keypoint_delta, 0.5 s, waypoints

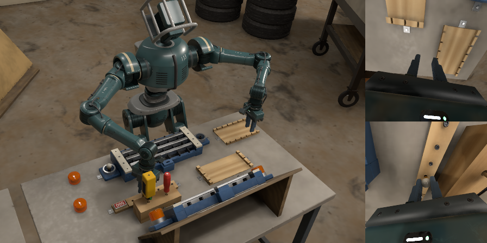R -83 1250 1103, -8 98 -16, 88 -1 -48, 21. L 414 1164 1478, 0 100 0, -43 0 90, 30. Base. Camera 1296, 4 61 79, 100 -7 0

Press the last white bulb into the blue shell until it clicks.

R540438568522499483488500512 L500500500 B500500500
